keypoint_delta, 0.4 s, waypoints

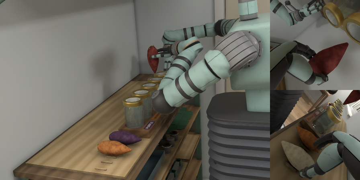R 147 448 1689, 0 100 0, -34 0 -94, 64, tips 13 1 105, 18 77 106, 3 78 105. L 60 288 1413, -96 18 20, -20 0 -98, 45, tips 13 -11 105, 18 -69 105, 3 -69 106. Base. Camera 539, -3 30 95, 100 9 0

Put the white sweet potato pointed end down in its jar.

R500500500499500495502500503t500500500i500500500m500500500 L505521506501490513494491485t501483497i499513498m500505499 B500500500
